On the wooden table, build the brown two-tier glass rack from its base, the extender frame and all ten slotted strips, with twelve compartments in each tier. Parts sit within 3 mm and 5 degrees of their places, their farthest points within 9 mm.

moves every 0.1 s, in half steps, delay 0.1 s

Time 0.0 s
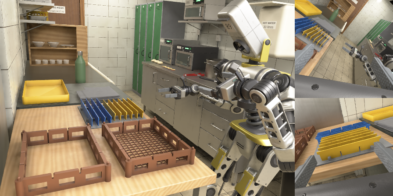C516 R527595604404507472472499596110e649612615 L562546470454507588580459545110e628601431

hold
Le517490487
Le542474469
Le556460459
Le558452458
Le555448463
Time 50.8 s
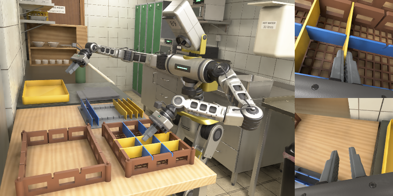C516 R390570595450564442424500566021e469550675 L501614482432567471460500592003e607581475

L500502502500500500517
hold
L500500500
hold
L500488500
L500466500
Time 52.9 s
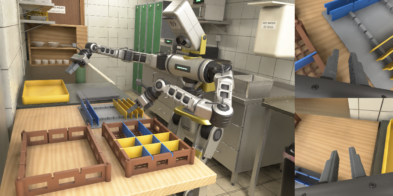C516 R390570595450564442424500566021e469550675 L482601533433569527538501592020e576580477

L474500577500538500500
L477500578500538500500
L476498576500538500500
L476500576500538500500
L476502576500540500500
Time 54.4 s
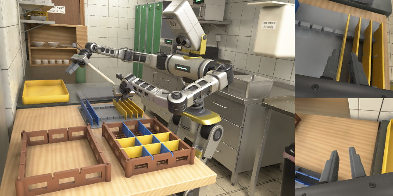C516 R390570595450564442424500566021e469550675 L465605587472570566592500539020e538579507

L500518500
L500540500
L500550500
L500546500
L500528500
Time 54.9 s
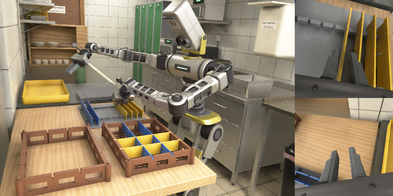C516 R390570595450564442424500566021e469550675 L465612587472569566592500539020e539583508

L500510500
hold
L500500500
L500500500500500500480
hold
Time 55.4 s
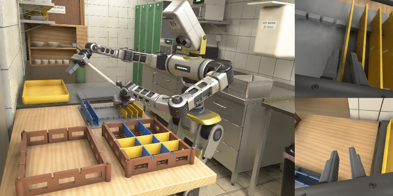C516 R390570595450564442424500566021e469550675 L465616587472569566592500540020e539584509

hold
hold
L500496500
L500480500
L501458498
L504432491
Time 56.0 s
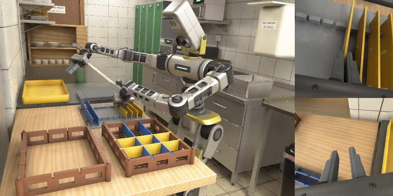C516 R390570595450564442424500566021e469550675 L465613587471569566592500540003e539583508

L509418477500498500500
L516430457500488500500
L521452437500478500500
L520474433502470500500
L517488438500464500500
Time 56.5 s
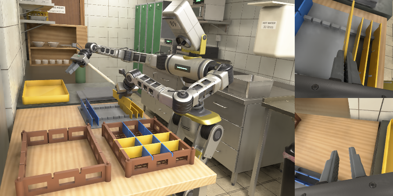C516 R390570595450564442424500565021e469550675 L469596576464569562587500550003e542576499

L516498442500462500500
L516500442500462500500
L516502440500464498500
L516500440500464498500
L518500440500462500500
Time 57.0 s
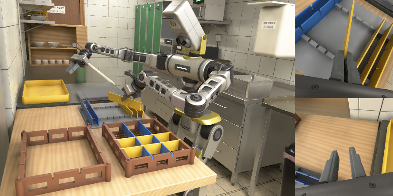C516 R390570595450564442424500565021e469550675 L473596560445570546565500576003e553576487

L518500442500462500500
L518502440500462500500
L518500440500462500500
L520500439500462500500
L520500439500462500500
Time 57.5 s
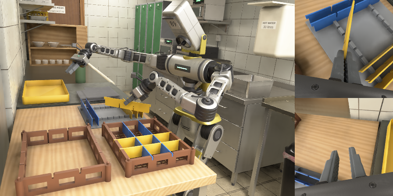C516 R390570595450564442424500565021e469550675 L478596544432569524534500594003e563577481

L520500439500464500500
L520500439500464500500
L520500439500462500500
L521500439500462500500
L521500439500462500500
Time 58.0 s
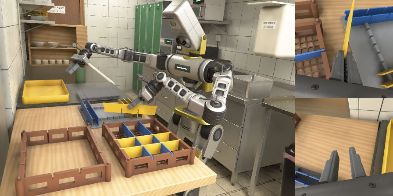C516 R390570595450564442424500565021e469550675 L483596527428569500500500600003e571578478

L521502439500462500500
L523502438500462498500
L525502436500464498500
L528508431500472500500
L529514429500480500500
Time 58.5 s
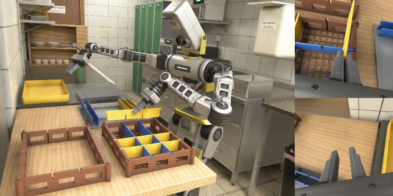C516 R390570595450564442424500565021e469550675 L489596510432569476467500594003e576579477

L521518445
L511520470
L504514491
L501506498500498500500
hold
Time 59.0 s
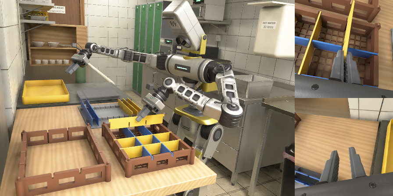C516 R390570595450564442424500565021e469550675 L493600500434569472461500592003e586579474

L500500502500500500500
L500500500
L500506500
L500516500e504500499
L500530500
L498540500
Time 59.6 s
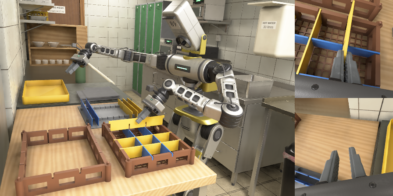C516 R390570595450564442424500566021e469550675 L493603500434569471460500592003e587580475

L500546500
L500544500
L500536500
L500528500
L500514502
